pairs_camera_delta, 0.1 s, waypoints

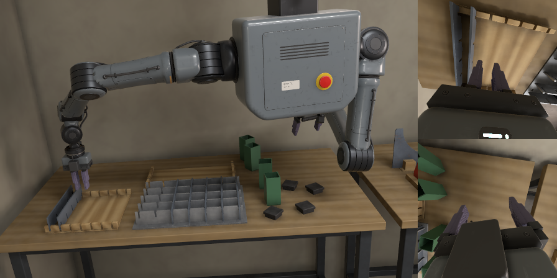R 405 -41 1693, -4 71 71, 95 -20 26, 94. L -470 173 1507, 8 94 34, 100 -7 -4, 24. Base. Camera 742, -8 -94 -34

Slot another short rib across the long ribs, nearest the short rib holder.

R: position x=+0 y=+0 z=+0 rotation rx=-0.4 ry=-0.1 rz=-0.2 | L: position x=-31 y=+9 z=+4 rotation rx=+0.1 ry=+0.6 rz=+0.2 | base forward=+0 left=+0 turn_left=+0.0
